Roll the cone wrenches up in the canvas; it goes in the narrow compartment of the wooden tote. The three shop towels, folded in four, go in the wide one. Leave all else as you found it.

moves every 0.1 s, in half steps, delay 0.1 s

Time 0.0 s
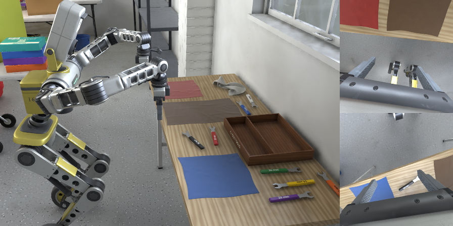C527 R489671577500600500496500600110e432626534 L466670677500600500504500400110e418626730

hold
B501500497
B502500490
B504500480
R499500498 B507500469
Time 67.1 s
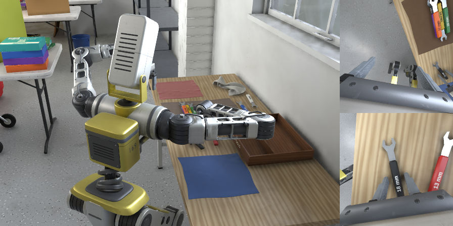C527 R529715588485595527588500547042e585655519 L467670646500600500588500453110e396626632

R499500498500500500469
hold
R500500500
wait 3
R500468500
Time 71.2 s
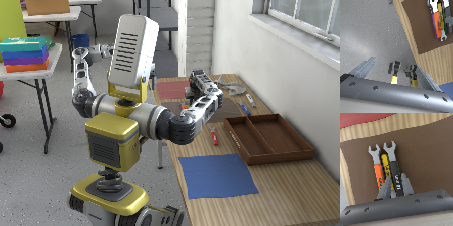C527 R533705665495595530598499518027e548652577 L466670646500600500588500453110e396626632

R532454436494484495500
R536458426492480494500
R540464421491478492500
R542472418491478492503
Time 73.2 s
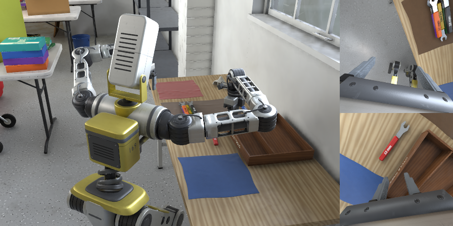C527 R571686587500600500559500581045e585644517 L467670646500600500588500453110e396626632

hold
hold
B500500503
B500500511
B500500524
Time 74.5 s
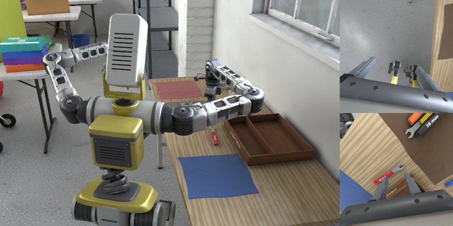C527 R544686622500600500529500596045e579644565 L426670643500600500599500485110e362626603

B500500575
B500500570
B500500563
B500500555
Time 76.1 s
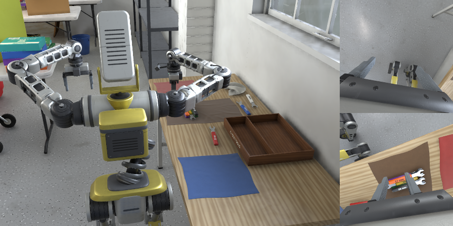C527 R503686666500600500495500600045e558644623 L385670645500600500598500519110e339626593

B561500499
B565500499
B568500498
B571500498
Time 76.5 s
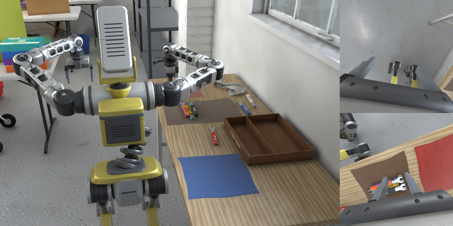C527 R498686692500600500495500600045e553644650 L380670672500600500598500519110e334626620

B572500498
B571500498
B570500498
B568500499
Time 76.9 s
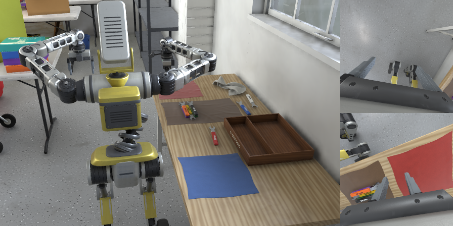C527 R493686722500600500496500600045e547644679 L375670702500600500598500519110e328626651

B565500499
B561499498
B556499498
B550500499
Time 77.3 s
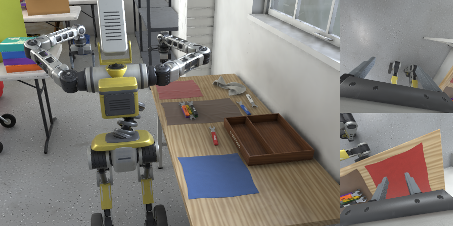C527 R489686748500600500496500600045e543644705 L371670730500600500598500518110e324626678

B543501499
B535500499
B528500499
B520500500
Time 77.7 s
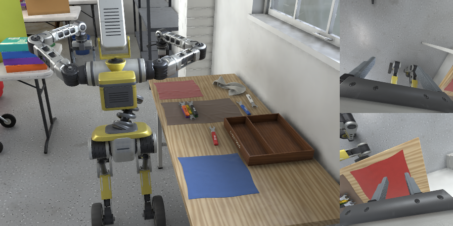C527 R486686766500600500497500600045e540644720 L368670747500600500598500518110e321626694

B512500500
hold
B500500496
B499500492
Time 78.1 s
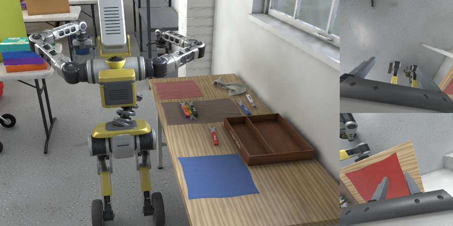C527 R486686770500600500497500600045e540644723 L367670752500600500598500518110e321626697

B500500487
B501500482
B501500477
R502500499 B501500473
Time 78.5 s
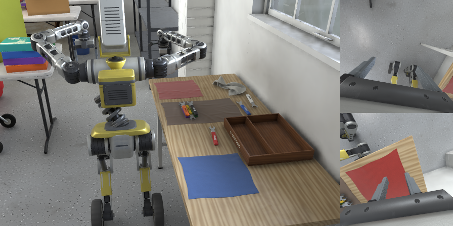C527 R491686767500600500501500600045e543644717 L372670754500600500599500513110e323626703

B501500468
B501500464
L501500502 B502500459
B502500455
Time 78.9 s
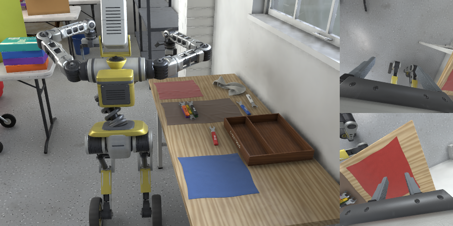C527 R502686761500600500511500599045e550644706 L382670760500600500600500503110e329626715

B502500451
R502500499 L502500499 B501500447
B501500443
B502500440
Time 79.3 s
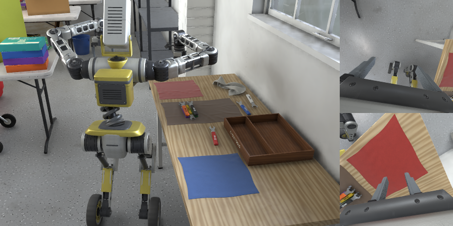C527 R518686750500600500526500597045e557644687 L399670767500600500599500488110e341626731

B502500436
B502500433
B502500430
B502500427
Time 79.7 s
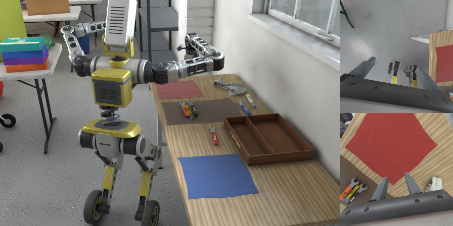C527 R535686732500600500544500590045e561644663 L422670772500600500595500469110e358626748

B502499424
R499500498500502500500 B502499422
B503500420
B503500418
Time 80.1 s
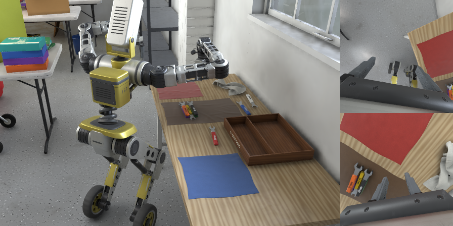C527 R551686708500600500564500577045e561644633 L450670772500600500586500449110e383626764

L500500500 B502500416
R502500499 B502500415
B502500413
B503500413
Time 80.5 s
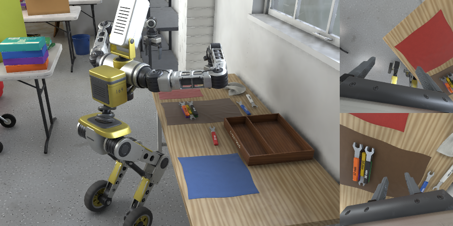C527 R561686677500600500581500559045e552644603 L479670765500600500570500429110e412626774

B503500412
B503500412
B502499412
B502499412
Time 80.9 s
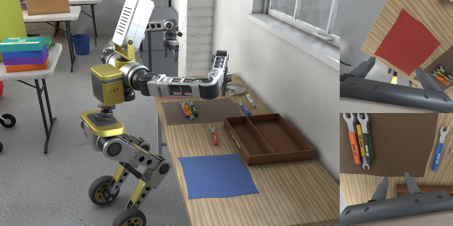C527 R564686644500600501594500535045e535644574 L508670750500600500549500413110e445626776

B503500412
B503500413
B503500414
B502500415
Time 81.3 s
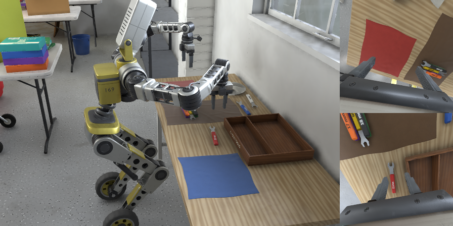C527 R557686611500600501600500510045e511644552 L531670728500600500525500403110e477626769

B502500417
L500500500 B502500419
B503500420
B503500422
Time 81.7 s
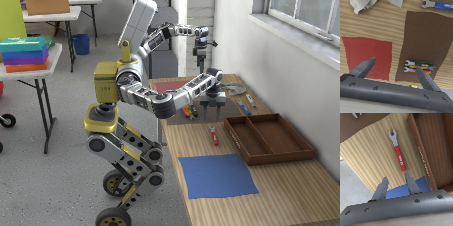C527 R543686583500600501599500485045e485644536 L546670703500600500500500400110e504626756

B502500425
B502500428
B502500431
B502499434
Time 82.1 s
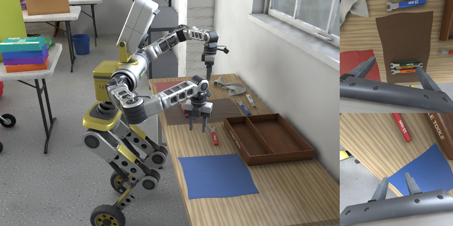C527 R525686561500600501593500464045e458644529 L555670677500600500478500402110e525626739

B502499438
B502500441
R501500502 L501500502 B501500445
B501500448
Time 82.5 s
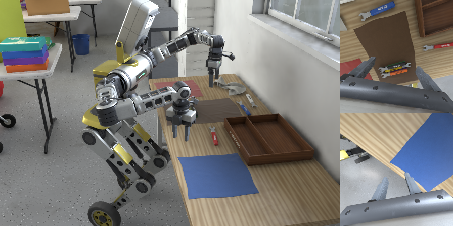C527 R507686546500600500585500447045e436644527 L558670655500600500461500408110e539626722

B501500452
R502500499 B502500457
B501500461
B501500465
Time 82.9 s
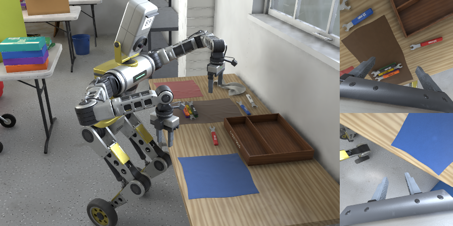C527 R492686537500600500577500436045e420644528 L557670639500600500448500414110e547626708

B501500470
L501500502 B501500475
B501500479
R501500502 B500500484
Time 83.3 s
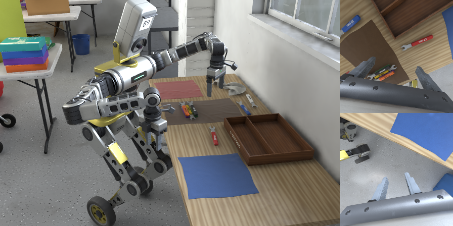C527 R482686533500600500571500430045e410644530 L555670628500600500441500419110e551626699

R503500501500498500500 B500500489
L501500502 B500500494
hold
hold
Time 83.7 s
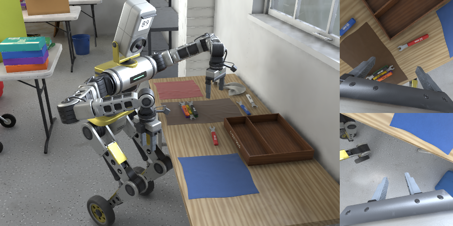C527 R479686532500600500569500428045e407644530 L554670625500600500439500421110e552626697

L525512532502510499495
L551526564504522501489
L563534581504526501500
L562532579504526501495
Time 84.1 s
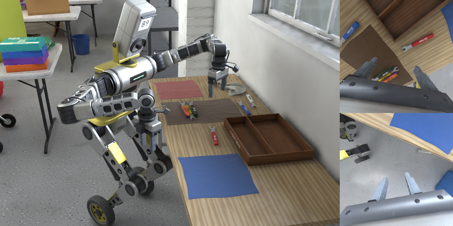C527 R479686532500600500570500428045e407644530 L561673634500600502431501428099e553631706

L562532577506526500500e494524554
L562532577507526502494e491520547
L562530577506526500500e491522545
L562530577504524501495e491524540
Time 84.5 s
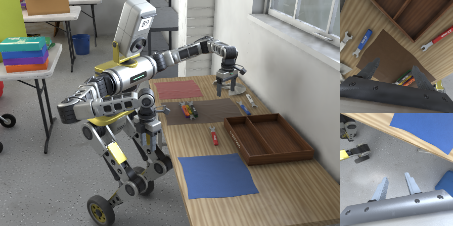C527 R479686532500600500570500428045e407644530 L575680651499600505419503442088e551637716

L562532577505524503500e490520536
L562532577507526502495
L562530577507526502500
L560530578505526503494
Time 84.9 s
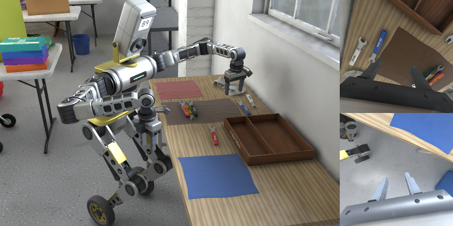C527 R479686532500600500570500428045e407644530 L588687667499600510409503458078e550641723

L560532578505526503500
L561532575504526501496
L557534570504524501500
L554534567505522503496
